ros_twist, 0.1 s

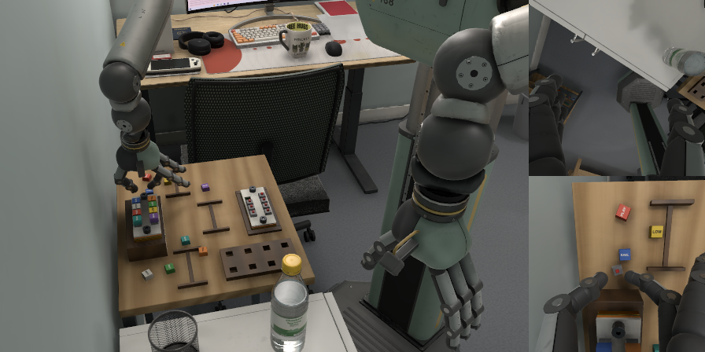R 512 -389 870, -10 -23 -97, -92 40 0, 20, tips 0 -21 145, 23 97 134, 0 17 146, -23 98 133. L 484 308 1095, 0 0 -100, 0 -100 0, 126, tips 0 76 145, 23 -74 147, 0 -74 147, -23 -74 147. Camera 935 525 1629, -53 -60 -60, -76 65 1

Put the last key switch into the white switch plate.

right_twist: {linear: {x: 0.000, y: 0.000, z: 0.000}, angular: {x: 0.00, y: 0.00, z: 0.00}}
right_gripper: {position: 0.026}
right_thumb: {thumb_x: 0.000, thumb_y: 0.000, thumb_z: 0.000}
right_index: {index_x: 0.000, index_y: 0.000, index_z: 0.000}
right_middle: {middle_x: 0.000, middle_y: 0.000, middle_z: 0.000}
right_ring: {ring_x: 0.000, ring_y: 0.000, ring_z: 0.000}
left_twist: {linear: {x: 0.000, y: 0.000, z: 0.000}, angular: {x: 0.00, y: 0.00, z: 0.00}}
left_gripper: {position: 0.126}
left_thumb: {thumb_x: 0.000, thumb_y: 0.000, thumb_z: 0.000}
left_index: {index_x: 0.000, index_y: 0.000, index_z: 0.000}
left_middle: {middle_x: 0.000, middle_y: 0.000, middle_z: 0.000}
left_ring: {ring_x: 0.000, ring_y: 0.000, ring_z: 0.000}
